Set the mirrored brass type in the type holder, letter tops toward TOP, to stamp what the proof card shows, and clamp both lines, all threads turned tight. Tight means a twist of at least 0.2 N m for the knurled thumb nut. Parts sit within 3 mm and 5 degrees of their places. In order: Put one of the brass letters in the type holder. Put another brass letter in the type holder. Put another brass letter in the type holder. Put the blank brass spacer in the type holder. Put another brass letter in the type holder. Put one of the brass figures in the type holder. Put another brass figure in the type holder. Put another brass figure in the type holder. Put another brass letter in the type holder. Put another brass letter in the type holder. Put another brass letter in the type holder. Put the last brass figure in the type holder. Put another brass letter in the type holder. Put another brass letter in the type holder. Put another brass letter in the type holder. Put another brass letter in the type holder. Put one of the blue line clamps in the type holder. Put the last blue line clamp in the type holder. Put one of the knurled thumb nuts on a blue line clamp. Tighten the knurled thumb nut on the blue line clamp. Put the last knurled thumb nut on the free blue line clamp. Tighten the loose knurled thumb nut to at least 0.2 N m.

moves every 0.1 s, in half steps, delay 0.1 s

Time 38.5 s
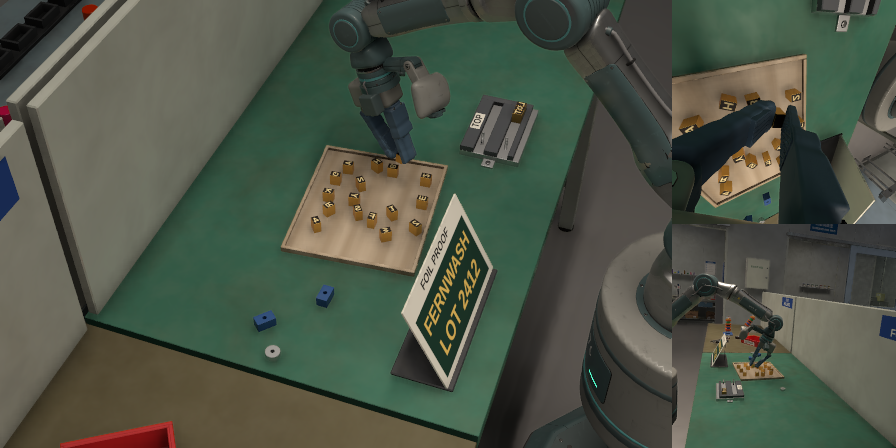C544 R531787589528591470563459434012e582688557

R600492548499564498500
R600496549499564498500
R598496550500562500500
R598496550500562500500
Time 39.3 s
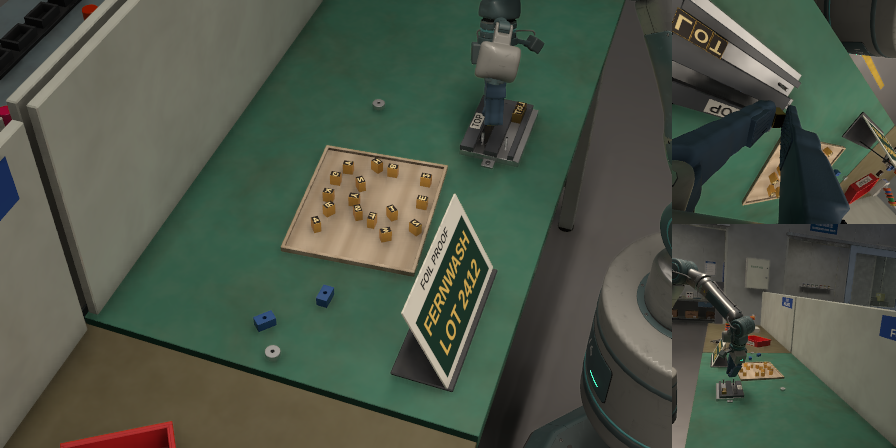C544 R571787610493591459486458410012e612678566

R543516521499540498500
R524516512502526499500
R511510503502512499500
hold
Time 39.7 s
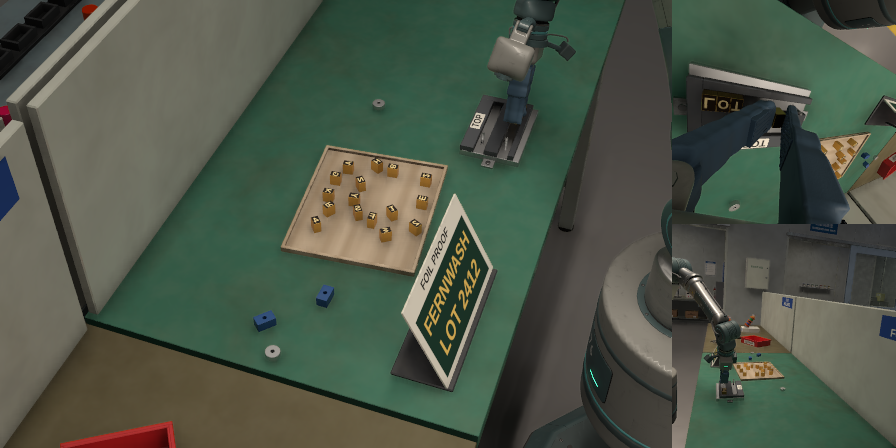C544 R577790614485591461467458415012e616678567

hold
hold
R502504499
R501510498
R501516498
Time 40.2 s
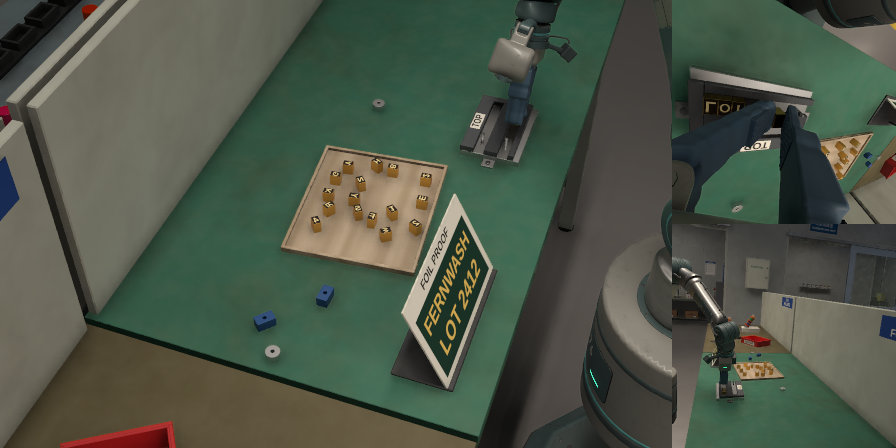C544 R577792614485591461467458415012e616678568

R501516498
R501516498
R502514499
R502510499
